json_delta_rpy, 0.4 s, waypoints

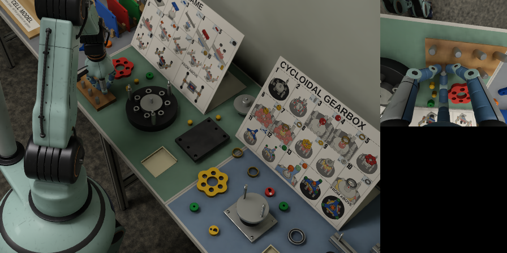R 266 299 42, -1 0 -100, 40 91 -1, 11, tips 0 -14 147, 11 6 147, -12 7 147. Base. Camera -164 -708 1265, 37 46 -81, 78 -62 0

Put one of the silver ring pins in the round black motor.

{"arm": {"position": {"x": 0.0, "y": 0.0, "z": 5.0}, "rotation": {"roll": -0.1, "pitch": -0.1, "yaw": 0.1}, "grip": 0.00, "thumb": {"thumb_x": 0.0, "thumb_y": 12.1, "thumb_z": -6.1}, "index": {"index_x": -12.6, "index_y": -7.0, "index_z": -8.1}, "middle": {"middle_x": 12.6, "middle_y": -7.0, "middle_z": -8.1}}, "base": {"forward": -0.1, "left": -0.1, "turn_left": 0.0}}
